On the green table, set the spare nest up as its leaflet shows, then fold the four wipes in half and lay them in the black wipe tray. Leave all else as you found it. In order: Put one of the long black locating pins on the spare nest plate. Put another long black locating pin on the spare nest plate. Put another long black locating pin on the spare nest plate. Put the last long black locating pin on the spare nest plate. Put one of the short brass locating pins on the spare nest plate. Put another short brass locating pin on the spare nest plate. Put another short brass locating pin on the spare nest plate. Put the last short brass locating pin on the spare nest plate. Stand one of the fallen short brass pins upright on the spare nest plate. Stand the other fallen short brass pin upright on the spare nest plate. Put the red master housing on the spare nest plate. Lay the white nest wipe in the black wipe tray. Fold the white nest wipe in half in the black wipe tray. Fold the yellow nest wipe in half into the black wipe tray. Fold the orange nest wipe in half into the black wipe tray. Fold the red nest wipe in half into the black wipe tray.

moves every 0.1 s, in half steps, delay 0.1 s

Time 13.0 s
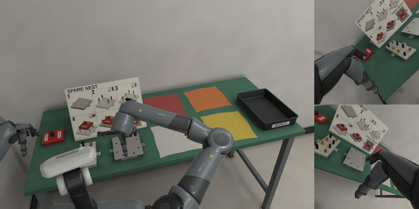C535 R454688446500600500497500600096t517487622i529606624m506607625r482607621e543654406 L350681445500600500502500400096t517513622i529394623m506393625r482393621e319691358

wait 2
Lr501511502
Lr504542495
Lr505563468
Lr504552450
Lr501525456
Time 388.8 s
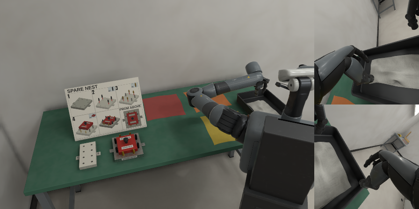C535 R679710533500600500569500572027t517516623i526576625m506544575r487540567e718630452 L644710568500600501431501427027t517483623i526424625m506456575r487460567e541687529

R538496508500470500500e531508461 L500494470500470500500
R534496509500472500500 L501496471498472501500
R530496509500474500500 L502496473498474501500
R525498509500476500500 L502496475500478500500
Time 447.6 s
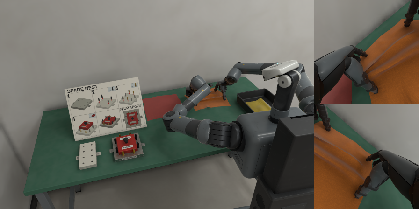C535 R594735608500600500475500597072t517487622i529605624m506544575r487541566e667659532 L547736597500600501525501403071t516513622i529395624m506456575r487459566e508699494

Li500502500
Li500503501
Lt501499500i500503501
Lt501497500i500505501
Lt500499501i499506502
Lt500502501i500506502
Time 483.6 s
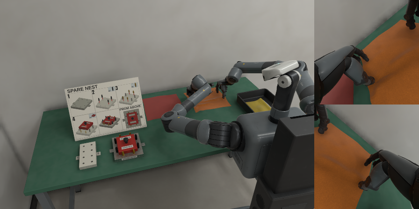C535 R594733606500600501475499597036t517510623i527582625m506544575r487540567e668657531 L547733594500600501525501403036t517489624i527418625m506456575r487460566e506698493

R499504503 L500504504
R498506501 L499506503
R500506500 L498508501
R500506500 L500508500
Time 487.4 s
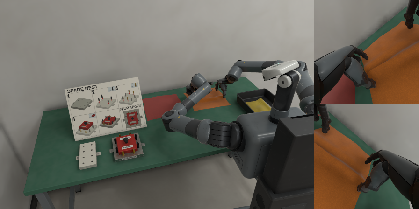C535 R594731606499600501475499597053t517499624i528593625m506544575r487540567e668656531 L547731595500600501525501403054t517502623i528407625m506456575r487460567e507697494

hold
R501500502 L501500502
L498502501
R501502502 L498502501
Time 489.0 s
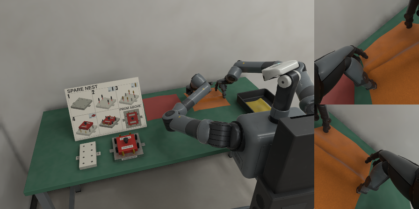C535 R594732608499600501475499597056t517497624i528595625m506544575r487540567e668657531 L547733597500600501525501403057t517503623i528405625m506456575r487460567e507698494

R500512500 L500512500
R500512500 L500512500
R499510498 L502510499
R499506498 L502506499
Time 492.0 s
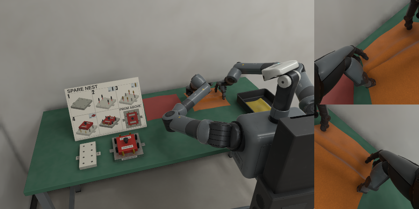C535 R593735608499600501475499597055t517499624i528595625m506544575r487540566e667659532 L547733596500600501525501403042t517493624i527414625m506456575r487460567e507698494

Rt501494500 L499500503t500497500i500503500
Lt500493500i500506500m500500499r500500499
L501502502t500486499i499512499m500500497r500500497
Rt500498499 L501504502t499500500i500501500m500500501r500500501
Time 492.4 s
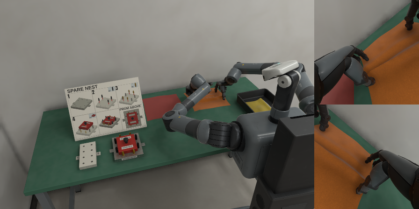C535 R593735608499600501475499597058t517495624i528595625m506544575r487540567e667659532 L547733597500600501525501403037t517490624i527417625m506456574r487460566e507698494

L501504502t500503500r500500501
Rt500499499 L500506500m500500502
Rt500500499 L500506500
Rt500501500 L500506500
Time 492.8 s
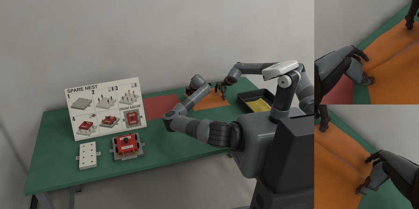C535 R594735607499600501475499597059t517494623i528595625m506544575r487540567e667659532 L547734597500600501525501403037t517490624i527417625m506456575r487460566e508699494

L500506500
Rt500502501 L500506500
L500506500
Rt500502501
hold
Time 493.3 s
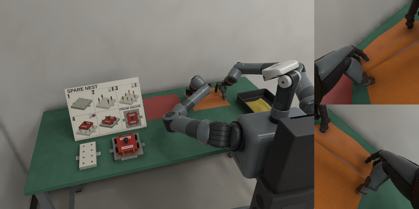C535 R594735607499600501475499597058t517495624i528595625m506544575r487540567e667659532 L546735597500600501525501403037t517490624i527417625m506456575r487460566e508699494

Rt499502500 Li500500499
Rt499503500 Lt500501500
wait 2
Rt500506500i500496500 Lt500496500i500505501
R500502504t500511500i499490500 Lt500490500i499511501
R500502506t500514500i499489500 Lt500489500i499512500
Rt500514501i499489500 Lt500490500i499512500
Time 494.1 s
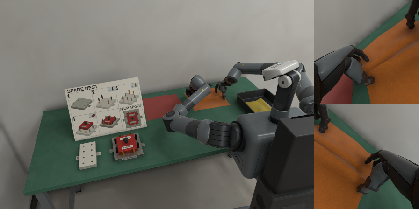C535 R594735608499600501475499597050t517500623i527589625m506544575r487540567e667659532 L547735597500600501525501403031t517486624i526421626m506456575r487460566e508699494

R500504504t500514501i499489500 Lt500502500i500503499
R499504507t500513500i499488500 Lt501496499i500505499m500500499r500500499
Rt501499500i499488500 L499508503t500492499i499509498m500500497r500500497
Rt501501500i500498500 Lt500491499i499510498
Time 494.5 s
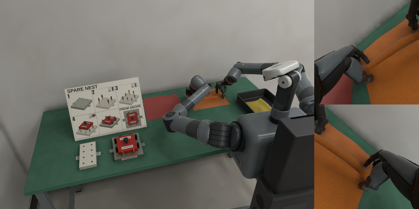C535 R593735608499600501475499597034t516509624i526576625m506544575r487540567e667659532 L547735597500600501525501403023t517482623i526429625m506456575r487460566e508699494

R500504506t501507500i500495499m500500498r500501498 Lm500500497r500500497
R499504507t501512499i500493498m500500497r500500497 L499506503t501490499i500504500m500500497r500500497
Lt501491499i500503500m500500497
R499504507t501511499i500494499m500500497r500500497 L500506504t501492499i500503500m500500497r500500497
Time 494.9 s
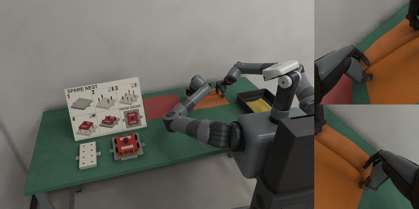C535 R593735609500600501475499597027t517513624i525568624m506544573r487540564e666660532 L547735597500600500525500403014t517477623i525438623m506456570r487459562e508699494

Rt500502500i500503501m500500503r500500503 Lt501492499i500503500m500500497
Rt500504501i500503502 Lt501495499i500501500m500500497r500499497
R500504504t500504500 Lt501497500i500499501m500500497
Rt500506500m500500501 Lm500500499r500499500
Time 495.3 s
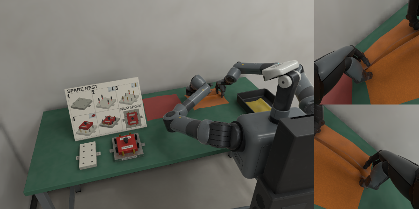C535 R593735609499600501475499597023t517517624i525568625m506544575r487540566e666660532 L547735597500600501525501403009t517473623i525440623m506456567r487459559e508699494

Rt500504500i500498500 Lt500499500i500498501m500500502r500500502
Rt500508499i499494498m500500499r500500499 Lm500500503r500500503
Rt500512498i499490497m500500497r500500497 Lt500499500m500500504r500501503
R499502503500500500500t501512498 L499502503m500500503r500501503
Rm500500497r500500497 Lm500500503
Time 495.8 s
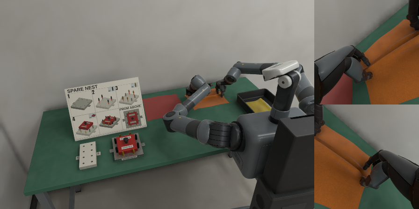C535 R593735609499600501475499597016t517521623i525563624m506544574r487540566e666660532 L547735597500600501525501403010t517473623i525439624m506456569r487459561e508699494

Rt501505500i500497500m500500497r500500497 Lr500500502
Rt500503500i500497500m500500497r500500497
Rt500503500i500497500m500500497r500500497
Rm500500497r500500497
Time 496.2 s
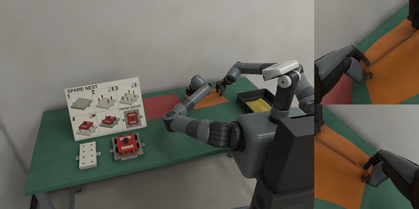C535 R593735610499600501475499597004t517531622i524557623m506544570r487540562e666660532 L547735597500600501525501403010t517474623i525439624m506456572r487459564e508699494

Rt500500501i500500501m500500497
Ri500500501m500500497r500501499 Lm500500501r500500501
Rt500504499i500496499r500501499 L500502500t501495499i500503499
Rt500506498i499494498m500501498r500501499 L501502497t501491498i500507498m500500498r500500498
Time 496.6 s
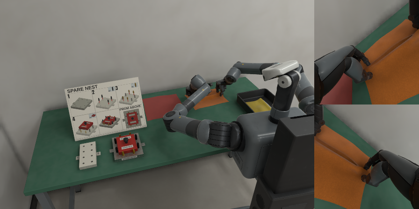C535 R593735610499600501475499597003t517531623i524557624m506544566r487540559e666660532 L547735597500600501525501403010t517474623i525439624m506456572r487459564e508699494

R502502499i499494498r500501498 Lt501491498m500500497
Rt500504499 L501502497m500500497r500500497
Rm500500499r500501499 L500502496t500496499i500503499m500500497r500500497
Rr500501499 L500500496t500497500m500500497
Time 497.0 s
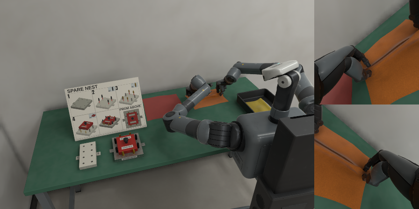C535 R593735610499600501475499597000t517535622i524552622m506545564r487542557e666660532 L547735597500600501525501403000t517466622i524444623m506456570r487459562e508699494

R501502497 L500500496m500500497r500500497
Ri500497499 L500502496i500503500m500500497
L500502496t500498500i500503500m500500497r500499498
Lt500498499i500504499r500499498
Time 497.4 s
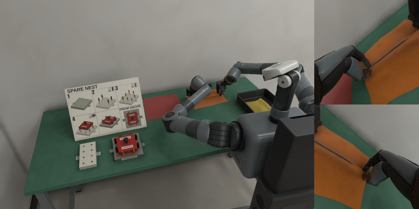C535 R593735609499600501475499597000t517536622i524552622m506545564r486543556e666660532 L547735596500600501525501403000t518464622i524445623m506456566r487459558e507699493

L500502496t500497500i500505499m500499498
L502502495r500499499
hold
L499502498t500496499i500506498
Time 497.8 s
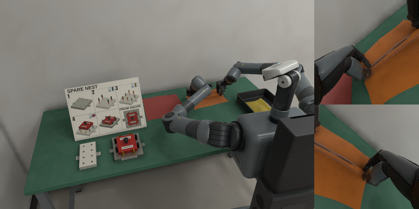C535 R593735609499600501475499597000t517536622i524552622m506545564r486543556e666660532 L547735595500600501525501403000t518463622i524446623m506455563r487458557e507700493

R499502498
Lt500496499
hold
hold
hold
Lt500496499
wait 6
Rt501506499i500494498 Lt500501500i500502500m500500501
Lt499521504i502481505m500501505r500501504
Rt501507498i499493497 Lt500540502i504457502m500501510r500500507
Rt501507498i499492497 Lt500545499i505449499m500500508r500502509
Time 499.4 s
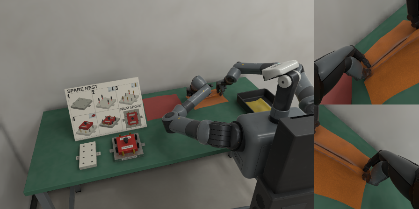C535 R593735609499600501475499597000t517536622i524552623m506545564r486543556e666660532 L547735595500600501525501403000t517466623i524445625m506455565r487458557e507700493

R501504502 Lt500540494i505452493m500500506
Rt501507498 Lt499520496i503468490m500500503
Rt501508498 L501504502t500512496i502481491
Li501494497m500500501
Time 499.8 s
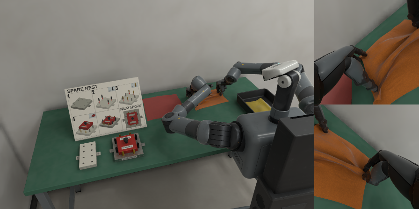C535 R593735609499600501475499597000t517536622i524551623m506545564r486543556e666660532 L547736595500600501525501403074t517513622i530389621m506456574r487460566e507700493

Ri499492497 Lt500501500i499508504
Lt500497502i499512506
Lt500496502i499511505
Rt501509497
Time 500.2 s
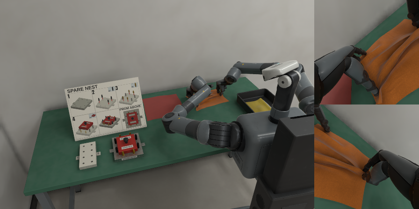C535 R593734609499600501475499597000t517536622i524551623m506545564r486543556e666660532 L547736595500600501525501403075t517515621i529391622m506456575r487460566e507700493

Ri499492497 Lt500498501
hold
hold
Ri499491496 L500502500
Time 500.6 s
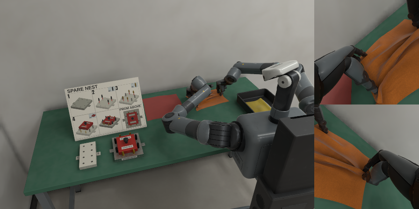C535 R593734609499600501475499597000t517536622i524550623m506545564r486543556e666660532 L547736595500600501525501403072t517513622i529394624m506456575r487460566e507700493

Rt501510497
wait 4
Li500501500
L498504501t499499500
hold
hold
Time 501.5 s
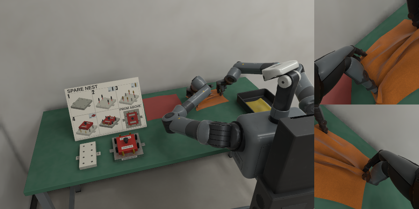C535 R593734609499600501475499597000t517536622i524550623m506545564r486543556e666660532 L547736595500600501525501403072t517513622i529394623m506456575r487460566e507700493

Li500501501
hold
R500504500
R500502500
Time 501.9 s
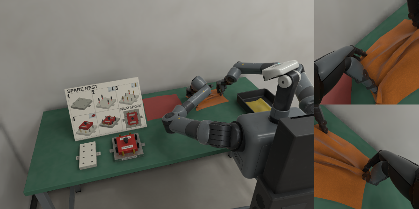C535 R593734609499600501475499597000t517536622i524550623m506545564r486543556e666660532 L547736595500600501525501403071t517513622i529395624m506456575r487460566e507700493

R498498501 Li500501500
R498496501 Lt499499500
R498492501 L500504500
R498490501 Lt499499499
R498488501 Lt499500499
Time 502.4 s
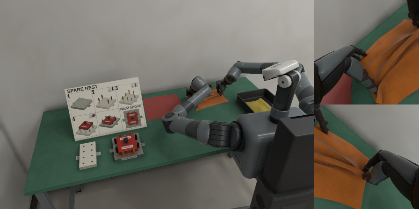C535 R593734609500600501475499597000t516537622i524550623m506545564r486543556e666659532 L547736595500600501525501403071t517513621i529395623m506456575r487460566e507700493

R497488499 Lt499502498i500502500
R497486499 Lt499504498i499503501
R497486499 Lt500502500i499504501
R497486499 Lt501500502i500506502
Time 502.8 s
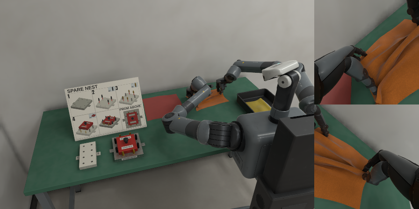C535 R593731609499600501475499597000t516537622i524550623m506545564r486543556e667658531 L547736595500600501525501403074t516515619i529394623m506456575r487460566e507700493

R497486499 Li499508502
R498486501 Lt501498501i499509502
R498488501 L500504500t501497501i499509502
R498488501 Lt501497501i499509502
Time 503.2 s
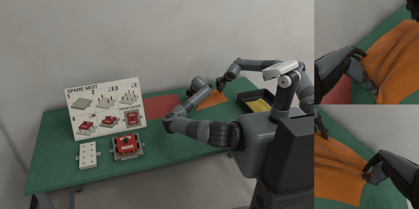C535 R592728609499600501475499597000t516537622i524550623m506545564r486543556e667657531 L547736595500600501525501403072t517515621i529398624m506456575r487460566e507700493

R497488499 Lt501497501i499509502
R497488499 Li499510502
R497490499 Lt500497501i499510502
R498490501 Li499509502
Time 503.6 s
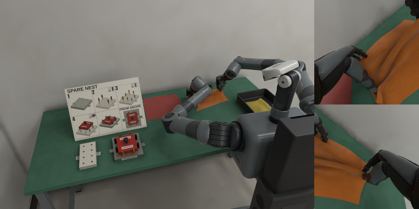C535 R592725608499600501475499597000t516537622i524550623m506545564r486543556e667656531 L547736595500600502525502403068t517513622i528402625m506456575r487460566e507700493

R498492501
R500494500 Lt500499500
R500494500
R498494501 Lt500499499
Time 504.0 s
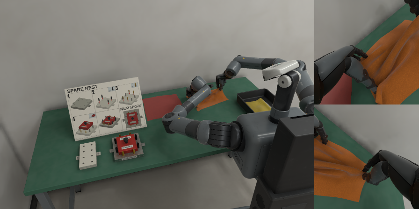C535 R591723608500600501475499597000t516537622i524550623m506545564r486543556e667655531 L547735595500600502525502403066t517512622i528403626m506456575r487460566e507700493

Lt500501500
hold
R500500500
hold
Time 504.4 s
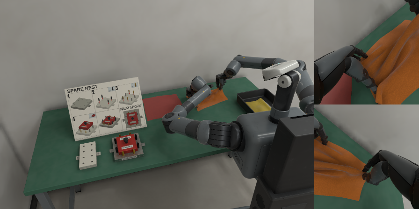C535 R591723609499600501475499597000t516537622i524550623m506545564r486543556e666655531 L547735595500600502525502403066t517512622i528403626m506456575r487460566e507700493

hold
Lt500501500
hold
hold
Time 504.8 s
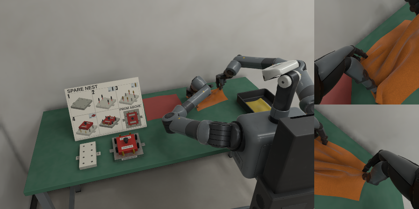C535 R591723609499600501475499597000t516537622i524550623m506545564r486543556e666655531 L547735595500600502525502403067t517513622i528403626m506456575r487460566e507700493

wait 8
Lt499499500
hold
hold
hold
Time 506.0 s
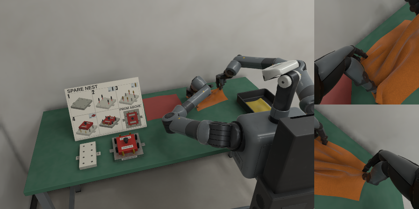C535 R591723609499600501475499597000t516537622i524550623m506545564r486543556e667655531 L547735595500600502525502403067t517513622i528403626m506456575r487460566e507700493

hold
Lt501500500
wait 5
L501506497496500500500
L499504498493500499500
L500502500488500498500
L500502500486500497500
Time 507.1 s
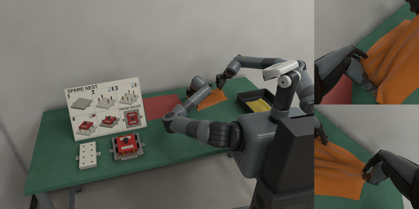C535 R591723609499600501475499597000t516537622i524550623m506545564r486543556e667655531 L547735595500600500525500403067t517513622i528403626m506456575r487460566e507700493

L500500500485500495500
L500500500483500496500
L500500500483500496500
L501502502486500497500
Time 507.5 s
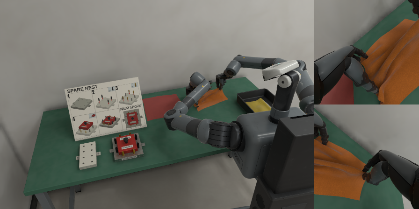C535 R591723609499600501475499597000t516537622i524550623m506545564r486543556e667655531 L547734596503599489525489404067t517513622i528403626m506456575r487460566e510697497

L501502502488500497500
L501504502
L499506503
L500506504496500500500
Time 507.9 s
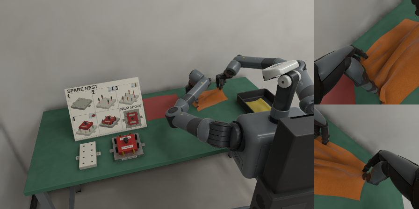C535 R591723609499600501475499597000t516537622i524550623m506545564r486543556e666655531 L547733596504599485525484404066t517513622i528405626m506456575r487460566e512696498

L498506505i500504501
L498506505
L499508507i500501500
L498508510i500498499
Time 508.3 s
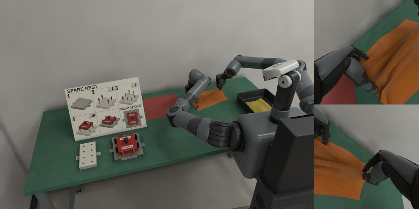C535 R591722608499600501475499597000t516537622i524550623m506545564r486543556e667655531 L547733598505599484525484405063t517513622i527410627m506456575r487460566e513695500

L496508510i501496499
L496508510i501493499
L497508512i501491499
L495508513i501490498
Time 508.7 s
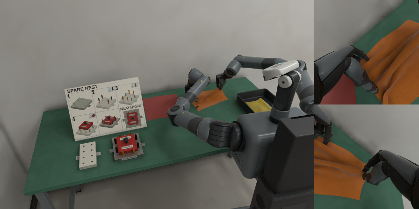C535 R591722608499600501475499597000t516537622i524550623m506545564r486543556e666655531 L546733600505599484525483405062t517513622i527413627m506456575r487460566e514695501

L497508514i501489498
L497508514i501489498
L497506514i501489498
L495506513
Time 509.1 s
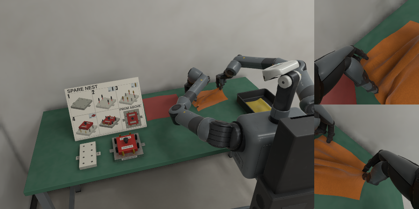C535 R591722608499600501475499597000t516537622i524550623m506545564r486543556e666655531 L546733602505599484525483405064t517513622i528409626m506456575r487460566e516694502

L495508513
L497506512
L497506512
L497506512i501494499
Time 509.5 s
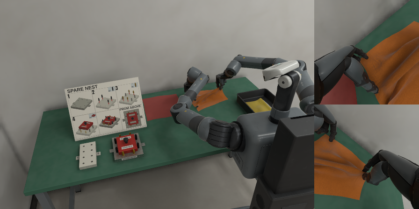C535 R591722608499600501475499597000t516537622i524550623m506545564r486543556e666655531 L545733605505599484525483405065t517513622i528407626m506456575r487460566e519693504

L497506512
L498506512i501495500
L498506510
L499508507i501496499
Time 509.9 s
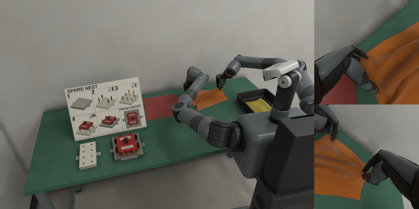C535 R591722608499600501475499597000t516537622i524550623m506545564r486543556e667655531 L544733607505599484525483405065t517513622i528407626m506456575r487460566e520693505

L499508507i501495499
L499508507
Li501493499
L498508505
